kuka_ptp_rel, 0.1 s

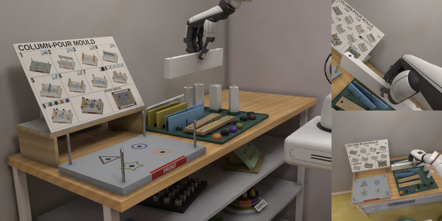R joints 14 -7 118 25 31 -52, 621 -54 299, 19 2 -98, 98 10 19, 17, tips 21 46 177, 29 85 178, 6 83 177, -18 81 173, -39 81 155. Torso joints 572. Base. Camera -174 1159 426, 60 -76 -23, -79 -61 -4

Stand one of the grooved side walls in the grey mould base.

PTP_REL {A1 -0.23, A2 -3.92, A3 2.50, A4 -1.83, A5 1.32, A6 1.43}
GRIP(1.7)
